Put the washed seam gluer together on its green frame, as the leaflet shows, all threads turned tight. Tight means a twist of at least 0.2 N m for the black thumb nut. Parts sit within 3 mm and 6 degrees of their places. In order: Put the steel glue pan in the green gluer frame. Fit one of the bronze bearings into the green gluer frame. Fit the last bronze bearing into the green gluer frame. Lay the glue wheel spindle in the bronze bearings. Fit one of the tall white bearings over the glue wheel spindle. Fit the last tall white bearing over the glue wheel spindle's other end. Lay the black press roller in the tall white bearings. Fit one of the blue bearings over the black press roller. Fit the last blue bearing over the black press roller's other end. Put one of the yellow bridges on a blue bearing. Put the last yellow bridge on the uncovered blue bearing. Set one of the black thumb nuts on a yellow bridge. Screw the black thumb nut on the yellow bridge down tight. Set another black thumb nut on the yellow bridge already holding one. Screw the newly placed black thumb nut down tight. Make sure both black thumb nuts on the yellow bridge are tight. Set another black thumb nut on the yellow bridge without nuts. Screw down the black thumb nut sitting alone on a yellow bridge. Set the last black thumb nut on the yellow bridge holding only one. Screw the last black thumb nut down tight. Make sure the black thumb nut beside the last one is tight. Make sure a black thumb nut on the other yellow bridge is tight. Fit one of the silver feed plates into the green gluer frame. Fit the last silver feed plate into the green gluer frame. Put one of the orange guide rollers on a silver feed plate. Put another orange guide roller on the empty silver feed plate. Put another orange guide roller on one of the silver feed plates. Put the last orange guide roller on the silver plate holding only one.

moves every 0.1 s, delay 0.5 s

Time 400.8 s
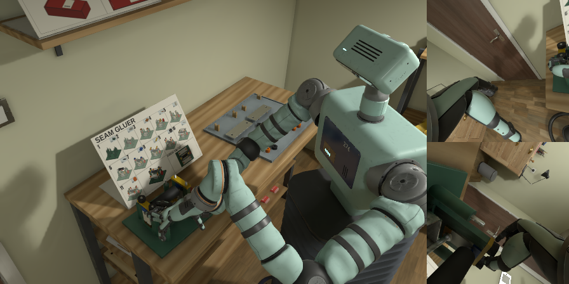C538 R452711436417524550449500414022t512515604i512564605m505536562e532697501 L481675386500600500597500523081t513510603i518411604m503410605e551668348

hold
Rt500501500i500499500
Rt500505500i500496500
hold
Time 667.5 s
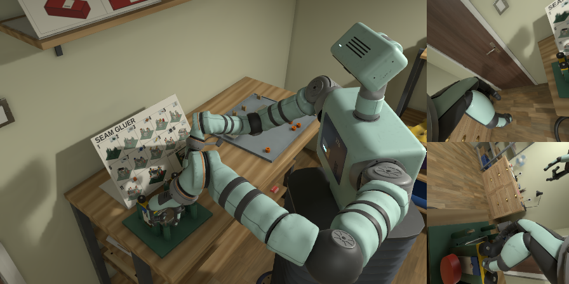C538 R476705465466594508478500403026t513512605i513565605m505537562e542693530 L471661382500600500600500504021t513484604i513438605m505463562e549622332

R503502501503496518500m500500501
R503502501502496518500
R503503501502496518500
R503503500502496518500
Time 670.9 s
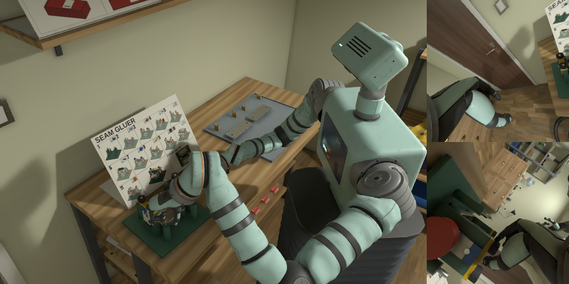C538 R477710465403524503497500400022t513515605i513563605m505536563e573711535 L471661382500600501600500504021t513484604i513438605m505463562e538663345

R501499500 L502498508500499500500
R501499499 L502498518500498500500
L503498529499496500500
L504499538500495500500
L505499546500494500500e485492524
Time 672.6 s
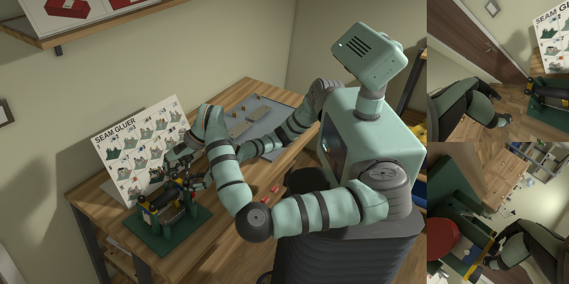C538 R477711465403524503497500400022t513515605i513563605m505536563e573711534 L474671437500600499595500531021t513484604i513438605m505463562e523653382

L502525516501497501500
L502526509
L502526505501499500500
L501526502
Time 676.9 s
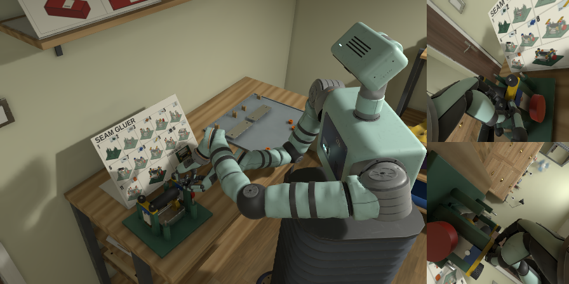C538 R477711464407524526473500404011t513522605i513555606m505537561e581719513 L476709464500600500598500520010t514477604i513445605m505463561e526663398

L502498500
R502498500 Lm500500498
Rm500500498
R502498500500501500500 L502498500500501500500
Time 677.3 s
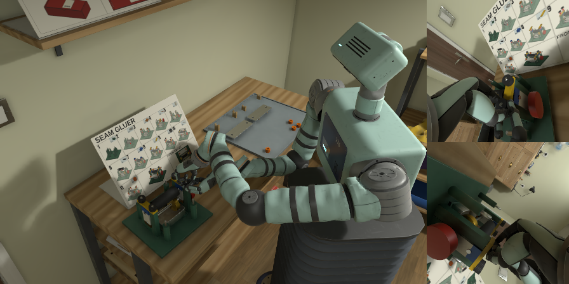C538 R477711464414524544455500411009t513523604i513554605m505537558e583720502 L476709464500600500600500501009t515476604i513446605m505463557e526663394

R502498499500505500500e497499495 L502498500500505500500m500499498
R501499499500509500500m500501499e495498491 L502498500500509500500
R501498499500510500500e494498489 L502498500500510500500
R501498498500511500500e493497488 L502498500500510500500
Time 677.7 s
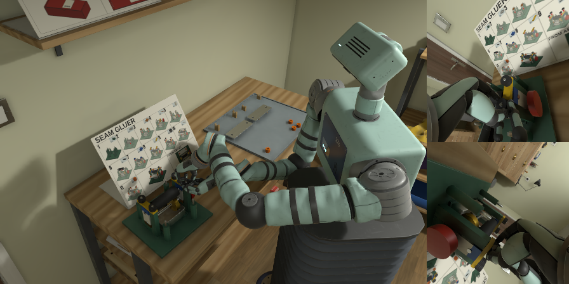C538 R477711464416524548451500413009t513524604i513554605m505537555e583720501 L476709464500600500600500497009t515476604i513445605m505463555e526663393

R502498497500511500500e493497488 L502498500501511500500
R502498497500510500500e492497490 L502498500501511500500t499464481
R503498497500507500500
L502498501500502500500
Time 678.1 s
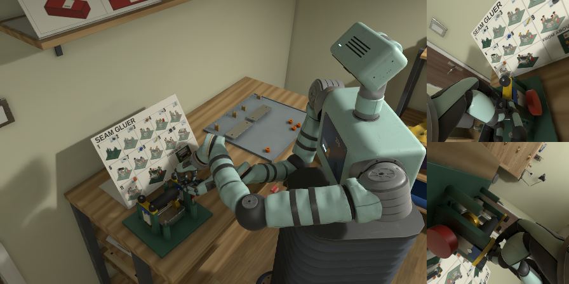C538 R476711464421525556442500419009t512524604i513554605m505538553e582719498 L476709464500600499599500486010t516476604i513446605m505462553e525663391

hold
Lt496464481i507536479
R502498500 L502498500500500500500
hold
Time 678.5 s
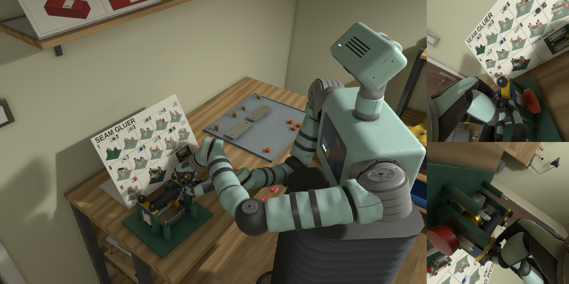C538 R476711464429524566432500427009t512524604i513554605m505538553e579718495 L476709464500600500597500474010t518476604i513446605m505462553e525663388

hold
hold
R501498500500500500500 L502498500500500500500
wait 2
Rt507537480i508465480
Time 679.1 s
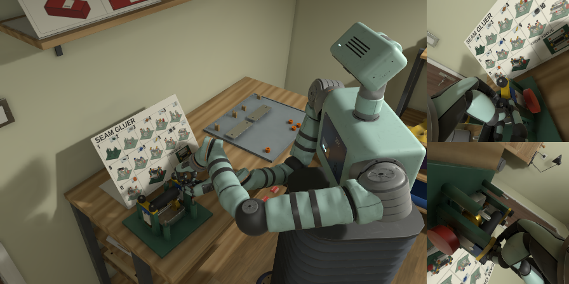C538 R476711465430525567431500428009t512524604i513554605m505538553e579718494 L476709464500600500597500474010t517476604i513445605m505462553e525663388

L502498500500500500500
hold
Lt498465482
hold
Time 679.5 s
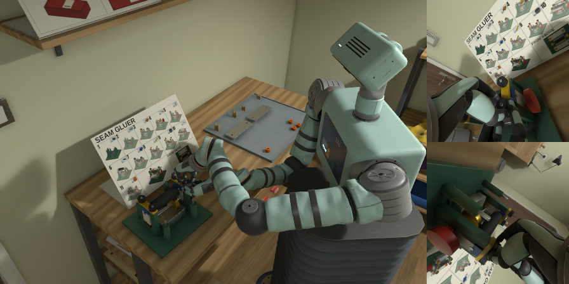C538 R476711464430524567431500427010t512524604i513554605m505539552e579718494 L476709464500600499597500475010t515476604i513445605m505462553e525663388

hold
R502498500t503522492i504479492 Lt498479492i504522491
R504498499t500502500i500498500m500500501e498500503 Lt500498500i500502500
R504499498t500499500i499501500e497500504 Lt500501500i500499500
Rt500499500i498501500 Lt500501500i500499500
Rt500499499i499501499 Lt500501499i500499499
R502498500t500498499i500501499 Lt500502500i501499500
Rt500492499i500506499m500500502 Lt499508500i500494500m500501503
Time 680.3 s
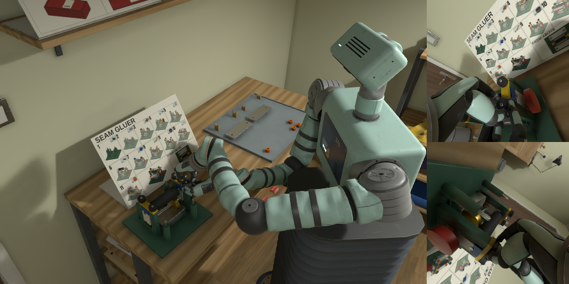C538 R476711464430524567431500428010t513523604i514554605m505539552e579718494 L476709464500600499597500476010t514476604i513445605m505462553e525663389

Rt500494500i500507499m500497505 Lt499509500i501493500m500500505
Rt500497500i500505500m500498505 Lt498508500i500496500m500500505
Rt500500501i500501501m500499508 Lt498505500i500501500m500500505
R501499500500496501500i500499501m500500508e496500511 L501499500500498500500i500502500m500501504
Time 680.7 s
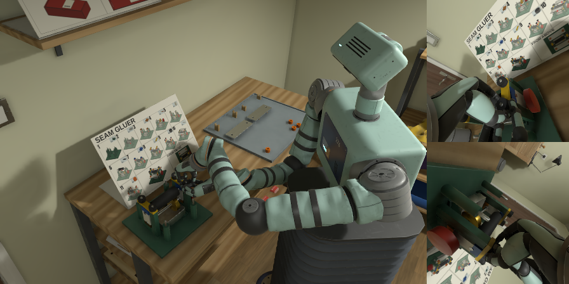C538 R477711464430524567431500428015t513521604i513558605m505539553e578718495 L476709464500600499597500475014t514478604i512442605m505462553e525663388

R502498501500489501500m500500504e490500534 L501499500500491500500t499498500i500501500m500501504
R503498503500483500500e484497552 L501498501500484501500t500497500
R502499504500481500500e484493554 L501498502500481501500t500497500
R502499504500481500500e487490549 L502499501500481500500t500497500
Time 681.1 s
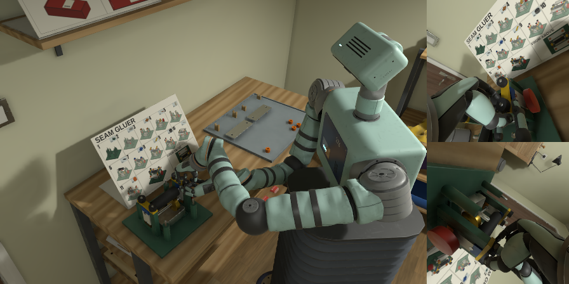C538 R477710464430525567431500428023t512515604i513564605m505537558e578718495 L476709464500600499597500475025t513486604i513436605m505462558e525663388

R502498503500481500500 L501499499500481500500t500499500
R502498502500480500500m500500499 L501498499500481500500
R501498502500480500500 L502498499500482501500
R501498502500480500500 L502498499500482501500
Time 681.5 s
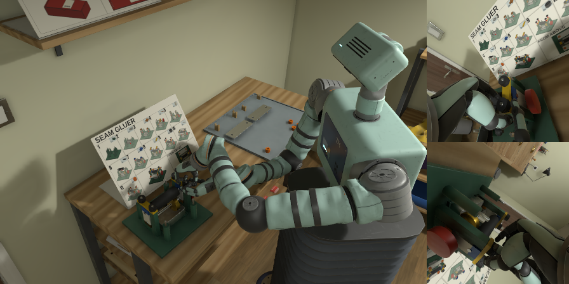C538 R477710464419524553445500416022t512515605i513563606m505537563e573717513 L476709464500600500600500492022t513485604i513437605m505464562e526663393

R501498502500481500500 L501498499500481500500
R501498502500484500500 L501498500500485500500
L502498499500493500500
L502499498500498500500
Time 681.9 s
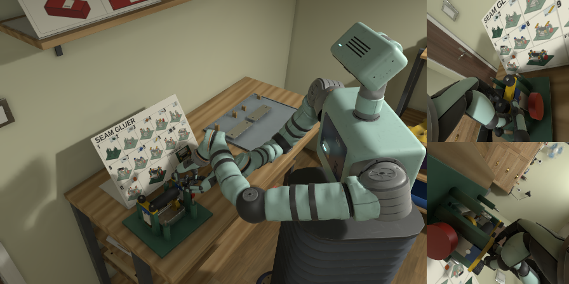C538 R477711465407524527472500404021t512516605i513563606m505537563e568710533 L476709465500600500598500521021t513484604i513437605m505464562e527663400

hold
Rt500506500i500494500 Lt500496500i500505500
hold
Rt500506500i500494500 L501498500t500496500i500505500
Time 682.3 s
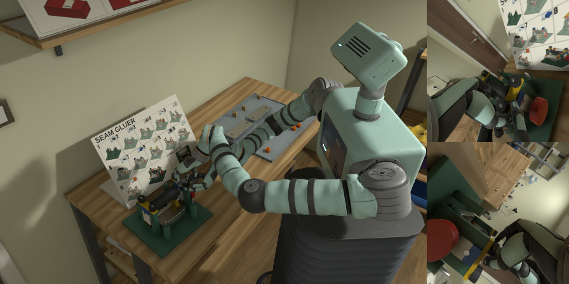C538 R477711465403524504496500400021t512515605i513563606m505537562e563701545 L476709465500600500590500544021t513484604i513437605m505464562e528663406

Rt500505500i500494500 Lt500496500i500505500
Rt500505500i500498500 Lt500496500i500505500
Rt501505499i501493498 Lt500496500i500501500
Rt502520493i503478492m500500498 Lt500495499i501506498
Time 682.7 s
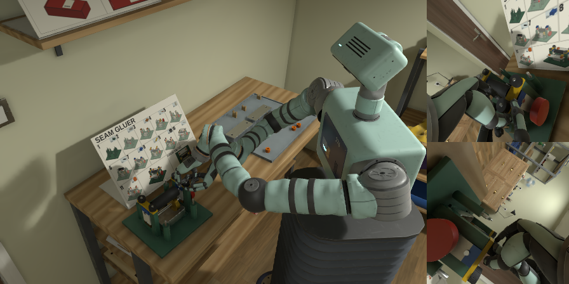C538 R477710465403524503497500400017t512518605i513560606m505537562e563700545 L476709464500600500590500544018t513482604i513440605m505464562e528663406

Rt504532485i506467484m500500497 Lt501481494i503521493m500500498
Rt505537480i508463479 Lt503468486i506533484m500500497
Ri508463479m500500497 Lt504464482i507536480
R501499499500502500500 L502498499500503500500t504463481i508536479m500500497
R501499498500507500500m500500497 L502498499500508500500
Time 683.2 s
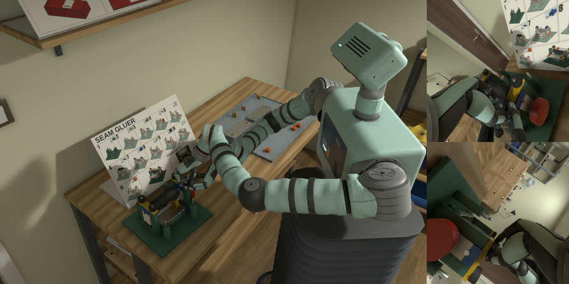C538 R477711465403524503497500400010t513523605i512556605m505537561e563700545 L476709465500600500590500544012t513478605i513444605m505464562e528663406

R501499497500512500500 L501498499500511500500m500500497
R501499497500513500500 L501498499500512500500
R501498497500513500500t505537481m500500498 L501498499500513500500
R501499498500513500500 L501498499501513500500m500500498
R501499498501513500500 L501498499501513500500
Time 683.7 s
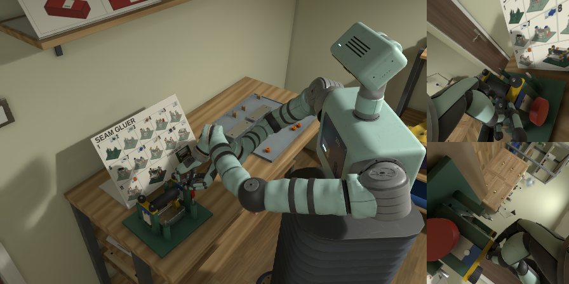C538 R477711465403524504496500400009t513524604i513555605m506537558e563701545 L476709465500600500590500543009t514476604i513445605m505463559e528663406

R501499498501513500500m500500498 L501498499500513500500
R500499498500513500500 L502498500500512500500m500499498
R500499498500514500500 L502498500500512500500e498497489
R501498498500511500500 L501498500500510500500
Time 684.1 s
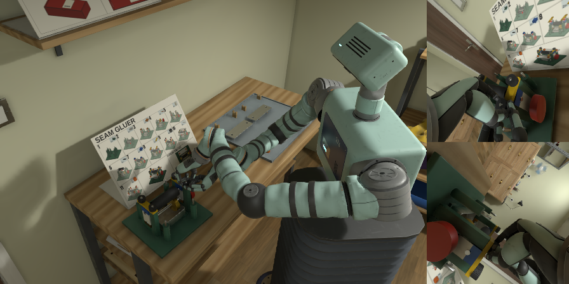C538 R477711465406525524475499403009t512524604i513555605m506537556e569711531 L476709465500600499597500523009t514476604i513445605m505463556e527664399

L501498499500505500500
hold
R501499500500501501500
L502498500
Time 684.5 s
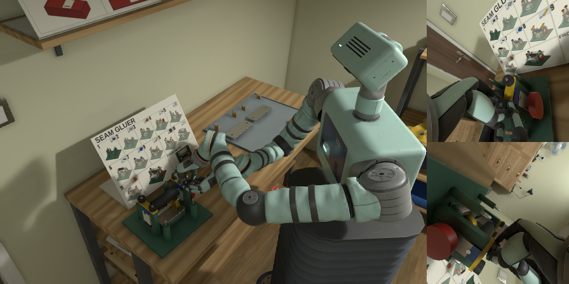C538 R477711464411525539460500409009t512524604i513555605m506537554e571715522 L476709464500600500600500506009t515476604i513445605m505463554e526664396

Lt502464481
R501499500500502500500e497499497 L501498500500502500500
R501499499500507499500e494499492 L502498500500507500500
R501499498501510499500e492498488 L502498499500510500500
